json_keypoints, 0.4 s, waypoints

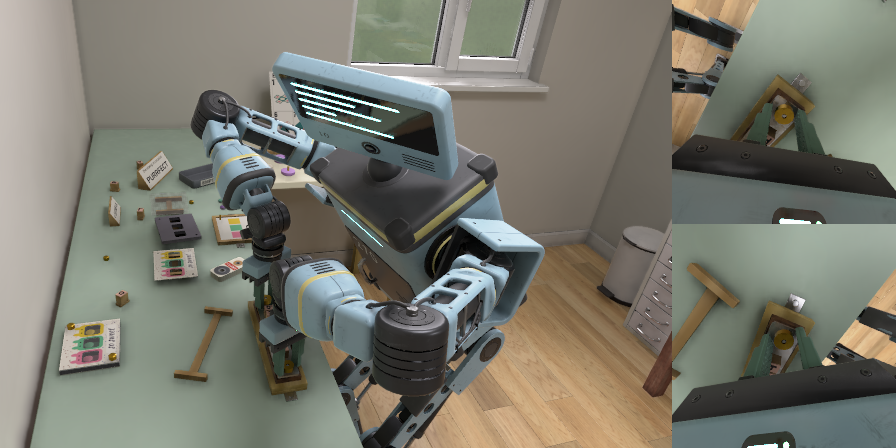R 339 -104 45, -1 0 -100, -91 -42 1, 33. L 384 109 48, 0 0 -100, 97 23 0, 33. Base. Camera 754 797 803, -48 -73 -48, -86 49 10
{"right": {"points": [339.4, -104.0, 164.6, 362.8, -93.2, 44.4, 314.5, -115.6, 44.8]}, "left": {"points": [384.3, 108.8, 168.1, 409.9, 114.8, 48.1, 358.7, 102.9, 48.1]}, "base": [0.0, 0.0, 0.000]}

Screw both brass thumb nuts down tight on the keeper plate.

{"right": {"points": [339.5, -103.4, 165.2, 360.5, -90.2, 45.0, 317.2, -117.5, 45.3]}, "left": {"points": [384.3, 108.8, 168.6, 411.5, 119.1, 48.6, 357.2, 98.7, 48.6]}, "base": [0.1, 0.1, 0.000]}
